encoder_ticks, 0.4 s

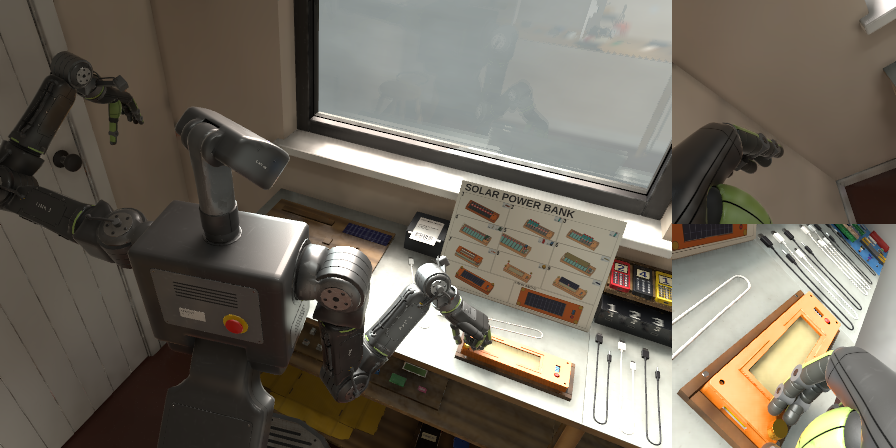R joints 0 -1 44 135 -28 -104 32, 229 -495 48, 0 -2 -100, 0 -100 2, 21, tips 16 30 124, 24 66 126, 6 67 125, -10 41 61, -22 40 55. L joints 109 83 -66 102 89 -97 18, 401 447 394, 0 0 -100, -100 0 0, 96, tips 15 12 123, 21 -106 124, 4 -106 125, -13 -107 122, -28 -104 102. Torso joints 390. Base. Camera -596 -346 1006, 77 17 -62, 24 -97 3
2048,2042,2550,3579,1735,870,2407,21,16,30,124,24,66,126,6,67,125,-10,41,61,-22,40,55,3288,2994,1298,3205,3063,949,2254,96,15,12,123,21,-106,124,4,-106,125,-13,-107,122,-28,-104,102,390,0,0,2048

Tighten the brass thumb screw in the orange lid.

1850,2142,2724,3578,2366,1013,2019,20,15,29,124,23,64,126,6,64,125,-9,39,64,-22,40,59,3288,2994,1298,3205,3063,949,2255,96,15,12,123,21,-106,124,4,-106,125,-13,-107,122,-28,-104,102,390,0,0,2048
